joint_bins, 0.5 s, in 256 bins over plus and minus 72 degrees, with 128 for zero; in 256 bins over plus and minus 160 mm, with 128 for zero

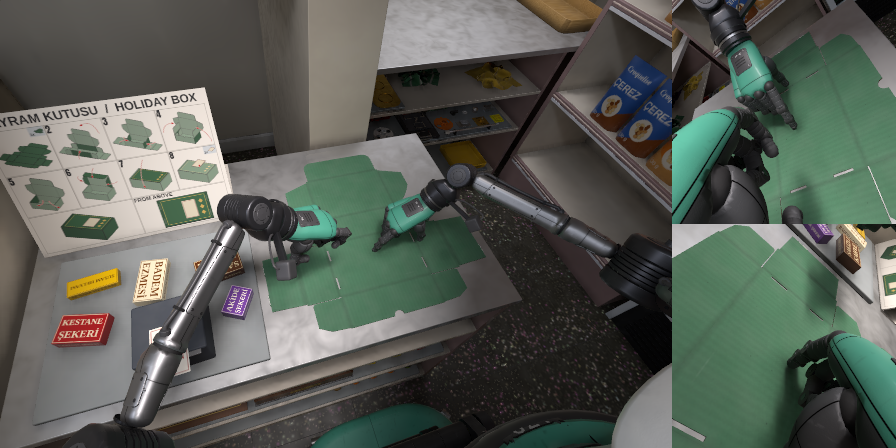R joints 54 33 -59 73 91 -67 -67, 512 -98 12, 1 2 -100, 0 100 2, 73, tips 15 -16 121, 15 101 125, 6 43 75, -10 40 66, -21 39 60. L joints 46 43 -44 99 85 -70 -43, 475 103 112, 2 -7 -100, -18 98 -7, 30, tips 16 -16 107, 16 -78 108, 6 -44 75, -10 -40 66, -22 -40 60. Torso joints 283. Base. Camera 148 205 696, 54 -21 -81, -29 -95 5

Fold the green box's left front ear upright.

128 128 128 128 128 128 128 155 128 128 128 128 128 128 128 128 128 128 128 128 128 128 128 104 140 124 144 120 148 127 80 128 128 128 128 128 128 128 128 128 128 128 128 128 128 128 128 128 128 128
